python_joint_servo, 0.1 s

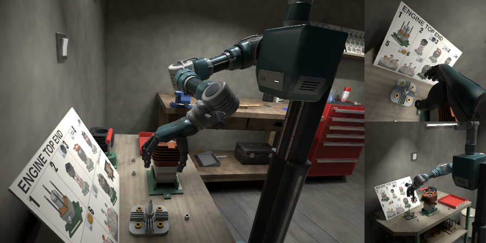R joints 68 -2 -94 94 -151 102 -74, 475 172 987, 7 -3 -100, 97 -23 7, 70, tips 15 7 125, 21 92 126, 4 91 125, -12 92 122, -28 94 108. Torso joints 818. Base. Camera 574 645 1265, -26 -92 -30, -97 23 12
arm.servo_j([1.195, -0.039, -1.647, 1.635, -2.631, 1.786, -1.286])
arm.gripper.move(0.070)
arm.move_thumb(0.015, 0.007, 0.125)
arm.move_index(0.021, 0.092, 0.126)
arm.move_middle(0.004, 0.091, 0.125)
arm.move_ring(-0.012, 0.092, 0.122)
arm.move_little(-0.028, 0.094, 0.108)
torso.move(0.818)
base.move(0.000, 0.000, 0.000)

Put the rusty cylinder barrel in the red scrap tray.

arm.servo_j([1.329, -0.014, -1.590, 1.666, -2.379, 1.844, -1.203])
arm.gripper.move(0.075)
arm.move_thumb(0.015, 0.001, 0.124)
arm.move_index(0.021, 0.091, 0.126)
arm.move_ring(-0.013, 0.093, 0.122)
torso.move(0.819)
